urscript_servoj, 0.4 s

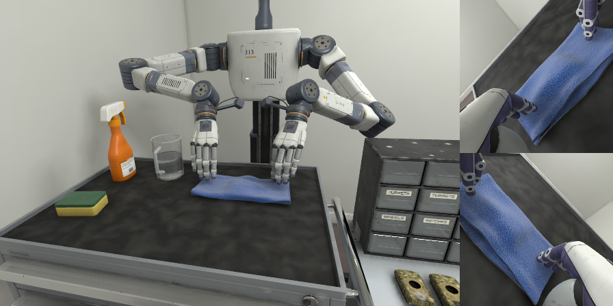R joints 81 41 -99 113 -139 64 -107, 539 -97 32, 0 0 -100, 97 23 0, 96, tips 15 -12 123, 21 105 124, 4 106 125, -12 107 122, -28 104 102. L joints 38 32 -47 114 30 -83 37, 535 105 33, 1 0 -100, -96 29 0, 96, tips 15 12 123, 21 -101 126, 4 -107 126, -13 -107 122, -28 -102 104. Torso joints 797. Base. Camera 1203 120 331, -91 -22 -35, -22 97 -4
servoj([1.4101, 0.7106, -1.7271, 1.9766, -2.4195, 1.1207, -1.8666]) # right
rq_move(0) # right
set_thumb([0.015, -0.012, 0.123]) # right
set_index([0.021, 0.105, 0.124]) # right
set_middle([0.004, 0.106, 0.125]) # right
set_ring([-0.012, 0.107, 0.122]) # right
set_little([-0.028, 0.104, 0.102]) # right
servoj([0.6717, 0.5629, -0.8122, 1.9957, 0.5183, -1.4568, 0.6503]) # left
rq_move(0) # left
set_thumb([0.015, 0.012, 0.123]) # left
set_index([0.021, -0.101, 0.126]) # left
set_middle([0.004, -0.107, 0.126]) # left
set_ring([-0.013, -0.107, 0.122]) # left
set_little([-0.028, -0.102, 0.104]) # left
set_torso([0.797])
set_base([0.000, 0.000, 0.0000])

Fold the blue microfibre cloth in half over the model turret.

servoj([1.5317, 0.7401, -1.6604, 2.0715, -2.2627, 1.2269, -1.8965]) # right
set_thumb([0.015, -0.011, 0.123]) # right
set_index([0.022, 0.105, 0.124]) # right
set_middle([0.004, 0.106, 0.126]) # right
servoj([0.7772, 0.5501, -0.7522, 2.0931, 0.6220, -1.6440, 0.6759]) # left
set_index([0.021, -0.105, 0.124]) # left
set_little([-0.029, -0.104, 0.102]) # left
